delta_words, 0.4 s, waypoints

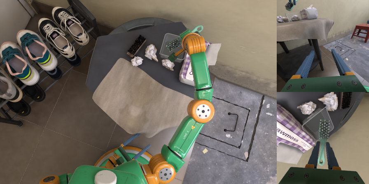R 189 889 427, 4 85 53, -57 -41 71, 21. L 23 1102 26, 76 26 60, 62 -1 -79, 60. Camera 1475, 0 98 22, 100 0 0

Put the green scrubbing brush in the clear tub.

R down 13 away 1 tipnear 1 ccw 1 tipleft 1 close 21 L right 6 away 2 tipleft 1 close 4
